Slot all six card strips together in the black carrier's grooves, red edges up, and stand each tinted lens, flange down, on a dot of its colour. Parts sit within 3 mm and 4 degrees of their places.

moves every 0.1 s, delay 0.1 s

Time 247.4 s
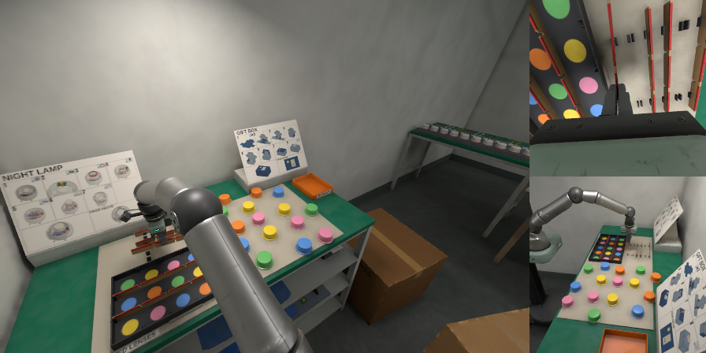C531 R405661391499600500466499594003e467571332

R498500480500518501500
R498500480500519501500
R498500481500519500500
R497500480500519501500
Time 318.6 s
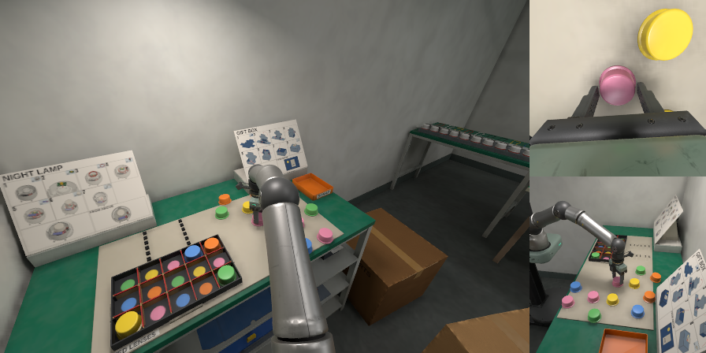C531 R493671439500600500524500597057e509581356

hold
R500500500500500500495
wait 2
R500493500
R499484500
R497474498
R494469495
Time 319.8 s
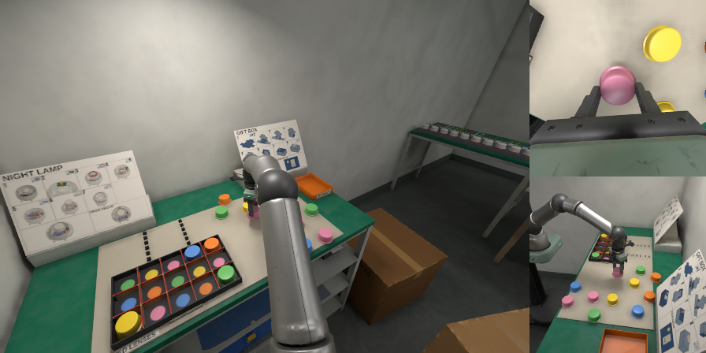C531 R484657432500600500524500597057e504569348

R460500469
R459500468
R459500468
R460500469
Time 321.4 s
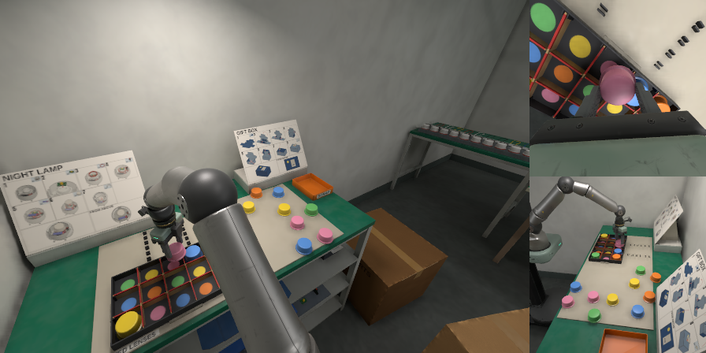C531 R418659381500600500524500597057e475558325

R496503497
R499501499
hold
hold
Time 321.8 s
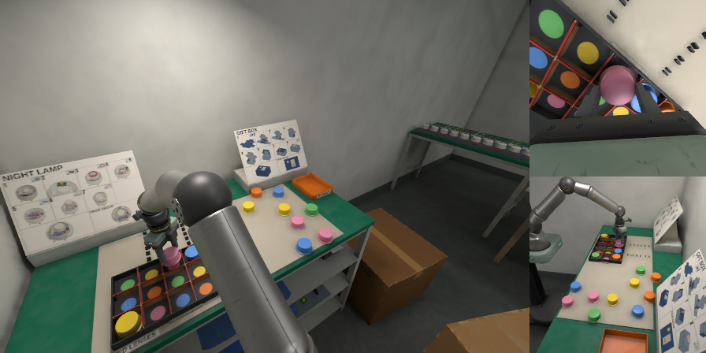C531 R415661379500600500524500597057e474559325

R500504500
R500509500
R500514500
R500517500
R500515500
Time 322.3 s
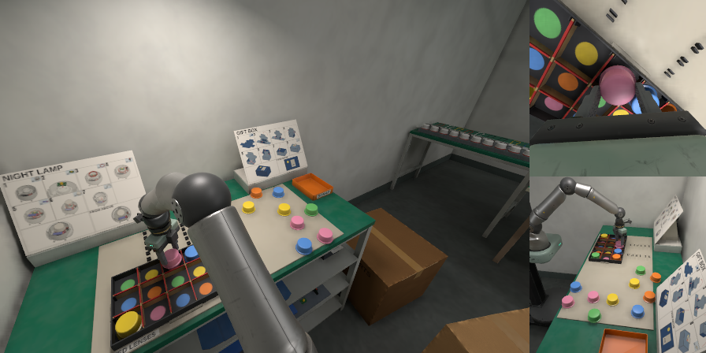C531 R415665379500600500524500597057e472561326

R500511500
R500507499
R500504500
R500501500
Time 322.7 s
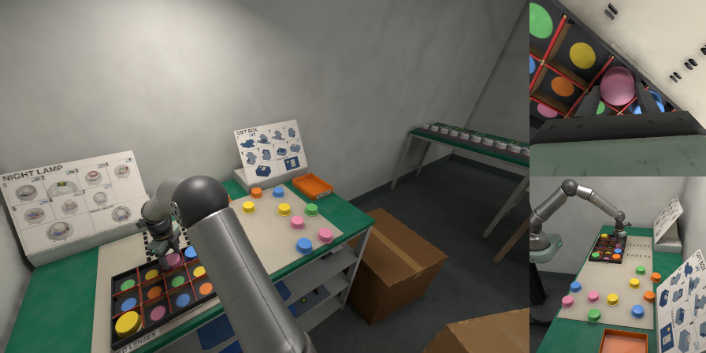C531 R415670379500600500524500597057e471562327

hold
hold
R500500500500500500510
R500500500500500500506
hold
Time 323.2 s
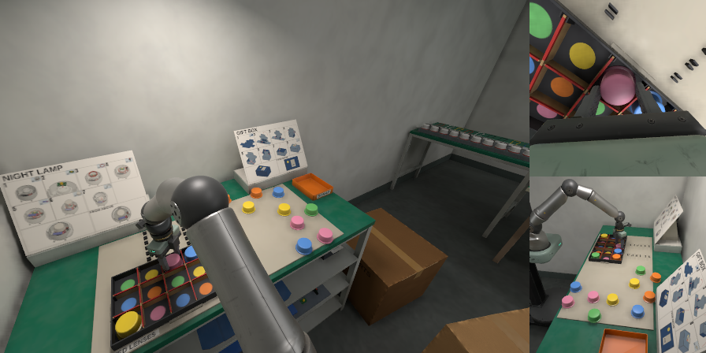C531 R415670379500600500524500597064e471562327

hold
R500497500
R500491500
R503485501
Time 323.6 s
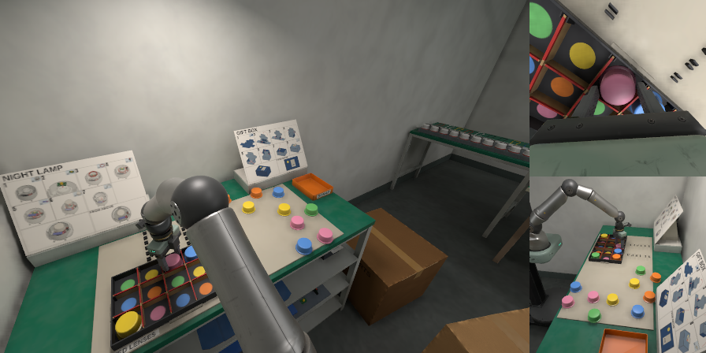C531 R415669379500600500524500597063e472561327

R509480501
R519481503
R531489505
R542496508499500500517
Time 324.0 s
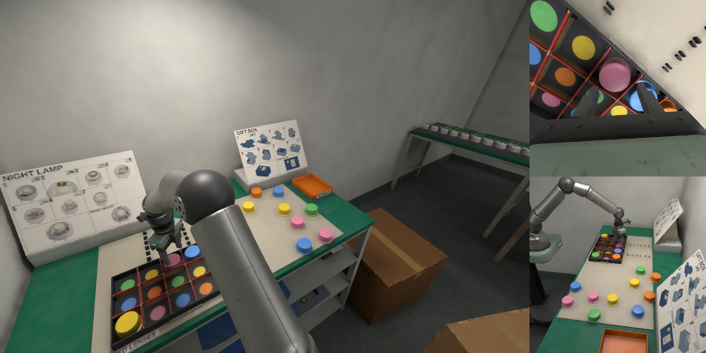C531 R421661380500600500524500597063e478556325

R548499508
R551500508500500500500
R552500508
R552500509
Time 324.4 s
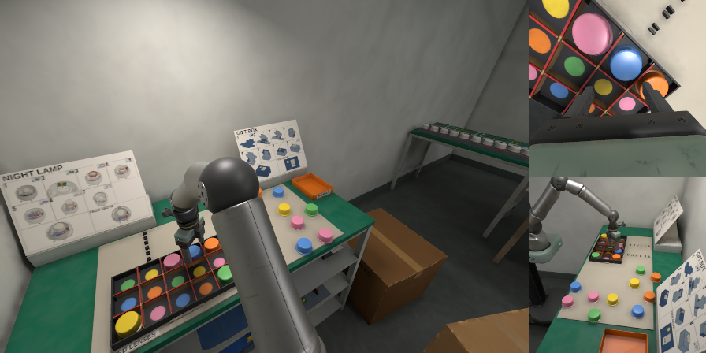C531 R443661383500600500524500597080e490550324

R552500509
R552500509
R551500508
R551500508
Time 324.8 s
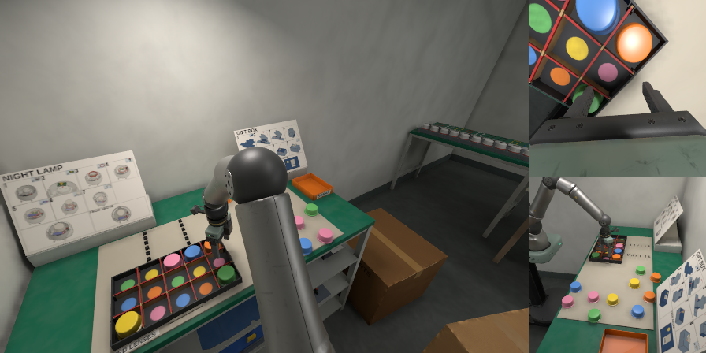C531 R463661387500600500524500597080e498547324

R551500509
R552500509
R552500509
R552500508
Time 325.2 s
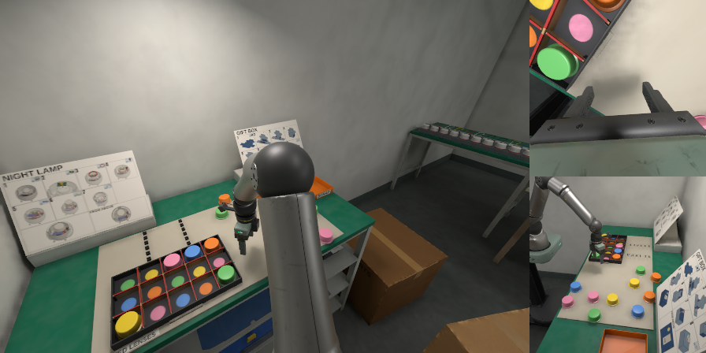C531 R489661391500600500524500597080e511545324

R551500508
R551500509
R551500509
R551500508
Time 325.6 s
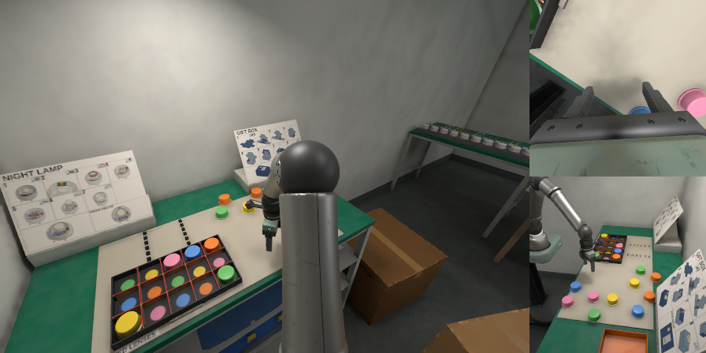C531 R510661395500600500524500597080e518545325

R550500508
R544503508
R536507506
R527508504
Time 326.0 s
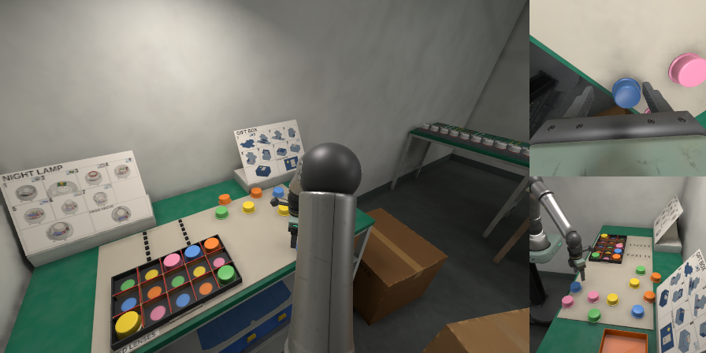C531 R533662399500600500524500597080e529548328

R517506503
R508503502
hold
R501501500
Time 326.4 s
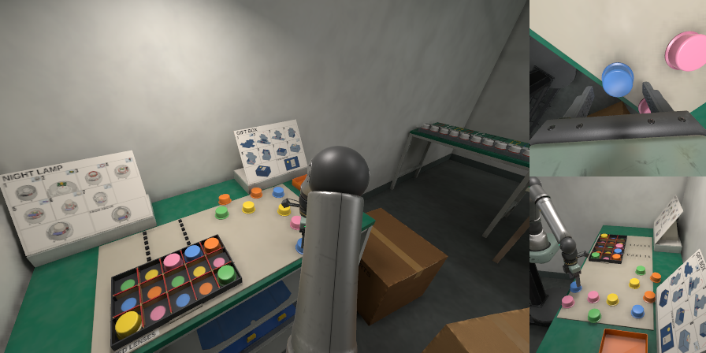C531 R540664400500600500524500597080e531549329

hold
R500500500
R499503500
R499509500
R500513500
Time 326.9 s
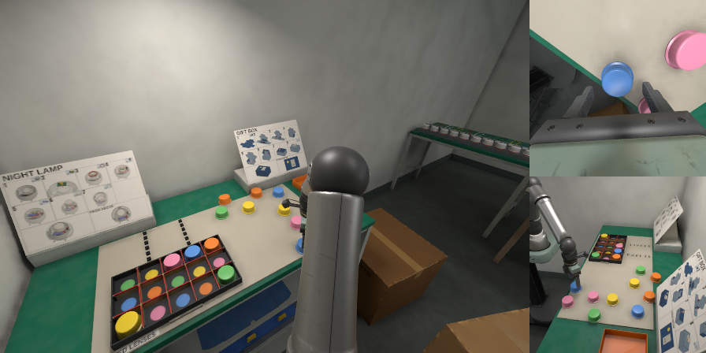C531 R540665400500600500524500597080e531550330

R500514500
R500511500
R500506500
R500502500
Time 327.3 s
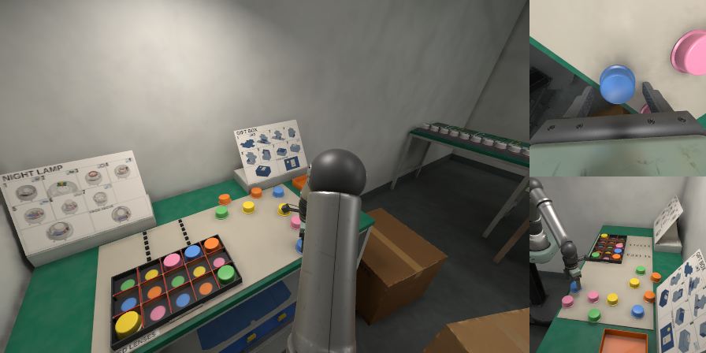C531 R540671400500600500524500597080e532552333

hold
R500500500500500500473
hold
hold
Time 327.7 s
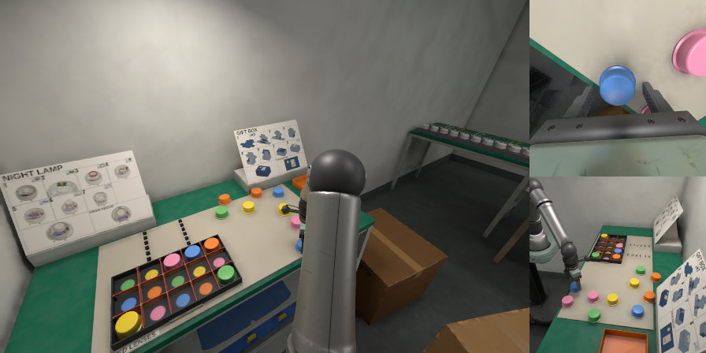C531 R540671400500600500524500597060e532552333

hold
hold
R500500500500500500495
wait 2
R500493500
R499484500
R497474498
